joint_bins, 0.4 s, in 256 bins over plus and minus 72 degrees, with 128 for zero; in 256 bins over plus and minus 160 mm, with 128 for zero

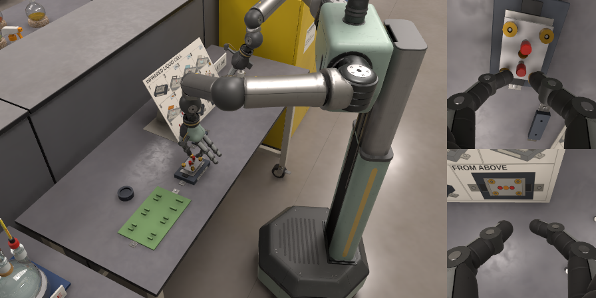R joints 100 75 -119 132 -65 -37 -108, 452 -374 143, 42 -16 -89, -36 -93 0, 17, tips 0 -18 145, 23 103 129, 0 16 146, -23 102 130. L joints 93 15 -117 82 -64 7 -39, 563 83 84, 0 0 -100, 96 -30 0, 16, tips 0 18 145, 23 -102 129, 0 -16 147, -23 -98 133. Torso joints 793. Base. Camera 368 1210 1146, 5 -74 -67, -100 -7 0

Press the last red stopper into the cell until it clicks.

128 128 128 128 128 128 128 34 128 128 128 128 128 128 128 128 128 128 128 128 127 128 127 127 129 127 127 38 128 129 128 128 128 128 128 128 128 128 127 127 128 128 128 128
